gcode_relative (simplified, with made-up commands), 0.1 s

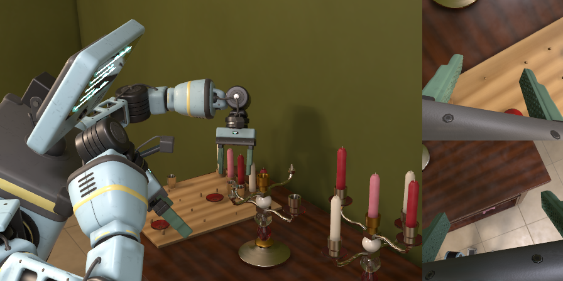R 401 -179 355, 54 20 -82, 34 -94 0, 110. L 529 436 167, -9 -42 -90, -98 20 1, 69. Base. Camera 493 -1256 928, -2 93 -37, 100 0 -4

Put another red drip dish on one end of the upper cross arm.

T2 G91 G1 X-9.4 Y17.9 Z-11.8 A0.0 B0.0 C0.3 S69.1
